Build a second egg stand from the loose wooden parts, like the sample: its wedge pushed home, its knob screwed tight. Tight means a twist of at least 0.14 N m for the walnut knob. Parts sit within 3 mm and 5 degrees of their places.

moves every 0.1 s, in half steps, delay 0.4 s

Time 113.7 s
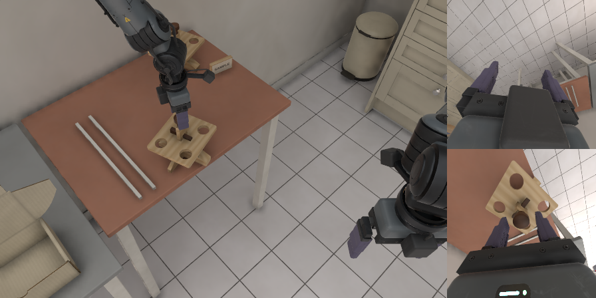C554 R474692420500600500538500407056e432554413 L570646308500600500400500499094e622620375

hold
hold
R502500499
hold
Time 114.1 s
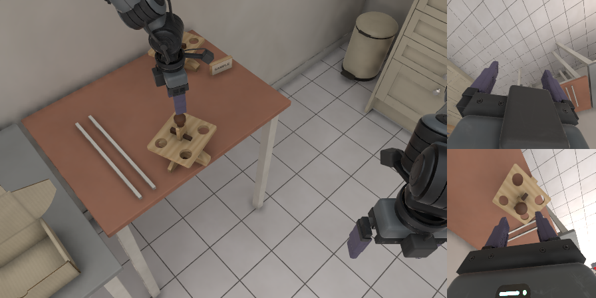C554 R474677419500600500538500407056e432543405 L570646308500600500400500499094e622620375

R500500500
hold
hold
hold
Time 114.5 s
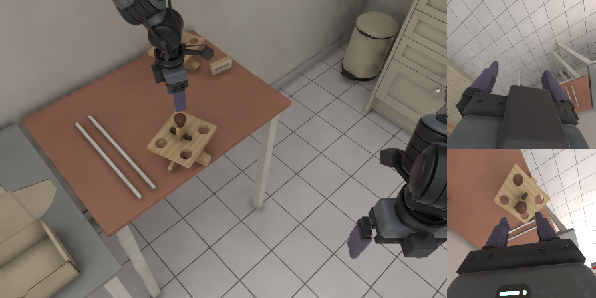C554 R474676420500600500537500407056e432543405 L570646308500600500400500499094e622620375

hold
hold
hold
hold
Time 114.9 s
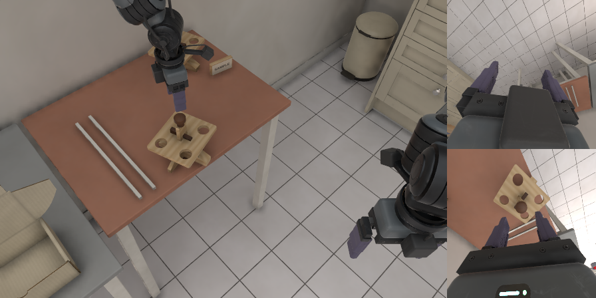C554 R474676420500600500538500407056e432543405 L570646308500600500400500499094e622620375

hold
hold
hold
hold
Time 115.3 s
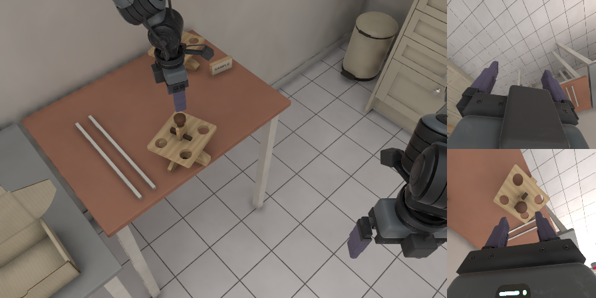C554 R474676420500600500538500407056e432543405 L570646308500600500400500499094e622620375

done
